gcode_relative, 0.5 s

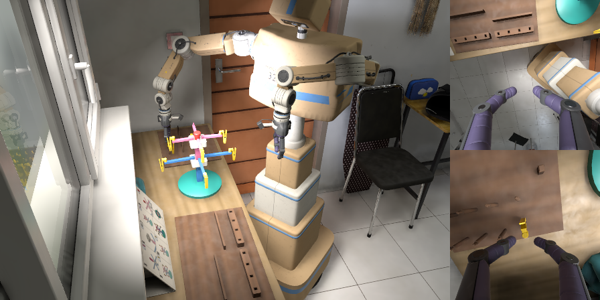R 280 -570 107, 0 0 -100, 80 59 0, 30, tips 0 -24 146, 0 23 146. L 356 119 350, 0 0 -100, -72 -70 0, 27, tips 0 22 146, 0 -22 147. Base. Camera 1419 688 1177, -65 -51 -57, -61 79 -1

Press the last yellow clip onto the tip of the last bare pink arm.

T1 G91 G1 X0.5 Y-1.0 Z-27.5 A-0.5 B0.1 C0.0 S30.4
T2 G91 G1 X0.0 Y0.0 Z0.0 A0.0 B0.0 C0.0 S27.6
